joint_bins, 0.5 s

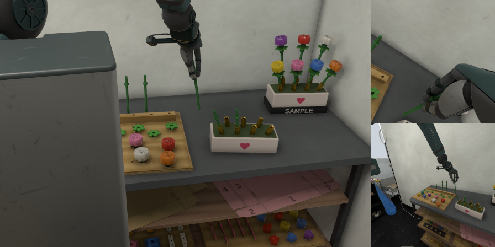R joints 39 56 96 -12 -13, 552 -392 225, -3 -16 -99, 88 -47 5, 0, tips 15 39 125, 24 52 126, 7 55 125. Torso joints 936. Base. Camera -433 -96 669, 83 -23 -51, -26 -97 2

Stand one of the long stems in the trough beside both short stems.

147 142 107 133 122 0 128 128 128 128 128 128 128 128 128 128 128 128 128
